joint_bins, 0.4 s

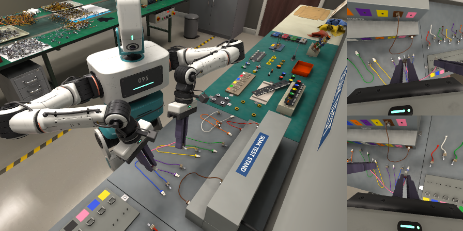R joints 116 51 -99 104 115 -81 37, 456 -168 184, 9 28 -96, 29 -93 -24, 11. L joints 113 22 -91 107 97 -74 106, 439 -25 181, 28 -26 -92, 28 -90 34, 14. Torso joints 271. Base. Camera 882 -408 820, -60 47 -65, 60 80 2

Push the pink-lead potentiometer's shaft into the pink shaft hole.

111 109 127 68 125 123 87 0 109 107 120 72 120 136 92 0 129 128 128 128
